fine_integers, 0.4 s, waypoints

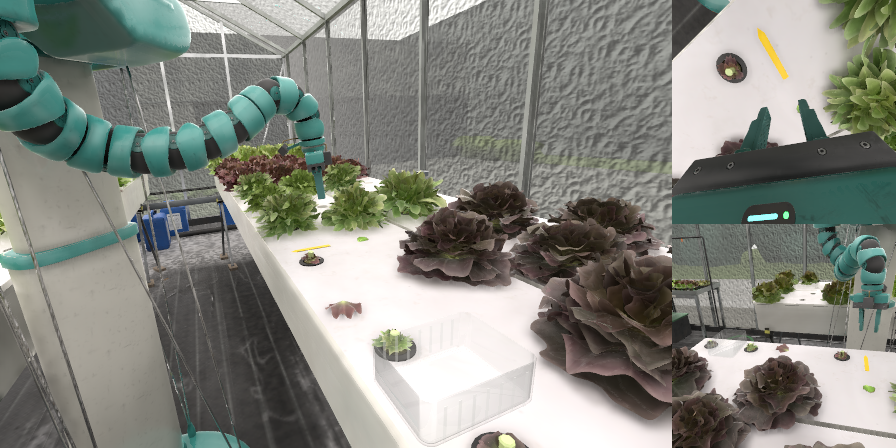R 381 380 170, 6 12 -99, -44 89 8, 40. Camera 804 -488 350, -39 88 -28, 92 39 -6
38088,37978,16951,-6869,29757,1516,3997

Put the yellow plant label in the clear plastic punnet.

34536,36393,6943,-11391,29300,13,3997
